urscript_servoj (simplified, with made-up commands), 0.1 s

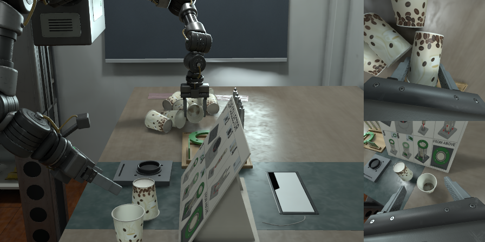R joints 22 97 -118 81 54 33 -101, 218 -669 186, 65 36 -67, 50 -87 2, 92. L joints 78 15 -123 90 -54 -12 71, 469 152 62, 0 0 -100, 100 -7 0, 63. Torso joints 845. Base. Camera 352 -1556 625, 4 94 -33, 100 -4 -1
right: servoj([0.3892, 1.6906, -2.0555, 1.4186, 0.9497, 0.5683, -1.7658])
right: rq_move(42)
left: servoj([1.3641, 0.2680, -2.1501, 1.5745, -0.9378, -0.2052, 1.2312])
left: rq_move(109)
set_torso([0.845])
set_base([0.000, 0.000, 0.0000])

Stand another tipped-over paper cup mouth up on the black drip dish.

right: servoj([0.3893, 1.6910, -2.0546, 1.4193, 0.9483, 0.5684, -1.7665])
left: servoj([1.4049, 0.2837, -2.1274, 1.6317, -0.9780, -0.1962, 1.2654])
left: rq_move(115)
set_base([0.000, 0.000, -0.0001])
